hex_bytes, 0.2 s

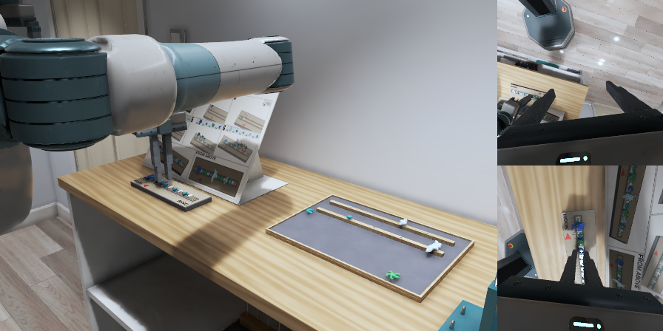R -225 408 1047, 0 100 0, 85 0 52, 16. L -557 154 1054, 0 100 0, -94 0 34, 128. Base. Camera 456, 0 34 94, 100 1 0

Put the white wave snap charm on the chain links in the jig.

6878147967F98097D2AFF800800800800800800000800800800
